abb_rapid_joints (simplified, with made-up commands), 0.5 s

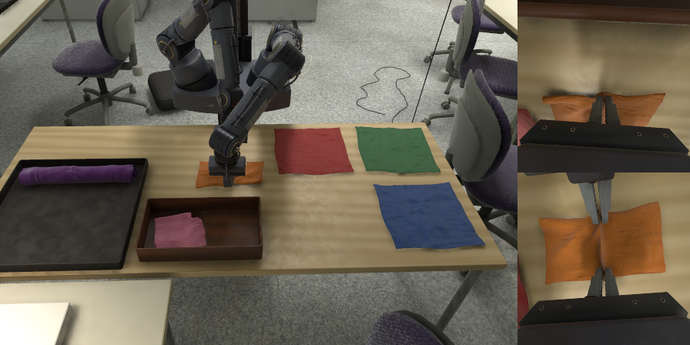R joints -54 62 -28 111 -12 9 51, 429 3 16, 30 -1 -95, -4 -100 0, 5. L joints -9 78 20 54 -34 78 -145, 534 -3 16, -30 1 -95, -4 -100 0, 6. Torso joints 473. Base. Camera 1501 57 927, -74 3 -67, 3 100 1
T_ROB_R: MoveAbsJ [-53.6,62.4,-28.4,111.0,-11.9,8.8,50.7], v10, fine, tool0;
T_ROB_R: g_MoveTo 5.2;
T_ROB_L: MoveAbsJ [-9.3,77.9,20.2,53.9,-34.0,77.5,-145.5], v10, fine, tool0;
T_ROB_L: g_MoveTo 5.5;
Set_torso [473.2];
Set_base [0.0,0.0,0.0];

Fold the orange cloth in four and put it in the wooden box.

T_ROB_R: MoveAbsJ [-53.7,62.2,-28.4,111.2,-12.0,9.1,50.6], v10, fine, tool0;
T_ROB_R: g_MoveTo 6.9;
T_ROB_L: MoveAbsJ [-9.3,77.8,20.2,54.0,-33.9,77.6,-145.4], v10, fine, tool0;
T_ROB_L: g_MoveTo 0.0;
Set_base [0.0,0.2,0.0];
